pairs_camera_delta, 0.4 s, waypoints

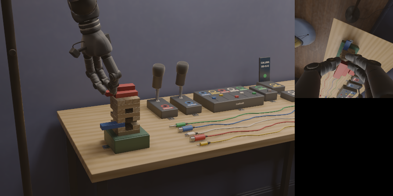R -117 -34 1105, 23 88 42, -65 -18 74, 14, tips 0 -20 176, 15 13 176, -15 20 178. Base. Camera 532, 0 -95 -31

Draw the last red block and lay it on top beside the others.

position x=+1 y=+24 z=+8 rotation rx=-0.1 ry=-0.2 rz=+0.4 grip=-14 thumb thumb_x=+0 thumb_y=+6 thumb_z=-2 index index_x=+0 index_y=+1 index_z=+0 middle middle_x=+0 middle_y=-10 middle_z=-3 | base forward=+0 left=+0 turn_left=+0.0
